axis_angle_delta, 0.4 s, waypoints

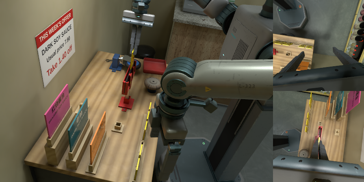R 567 -58 309, 8 27 -96, 96 -29 0, 4. L 544 459 284, 0 0 -100, 0 100 0, 128. Camera 708 827 804, -16 -77 -62, -99 11 11

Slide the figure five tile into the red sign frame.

right position: -0.1 0.0 -0.4; rotation: -0.83 -0.20 -0.52 0.1; gripper: 0.0
left position: 0.0 0.0 0.0; rotation: 0.62 -0.77 -0.14 0.1
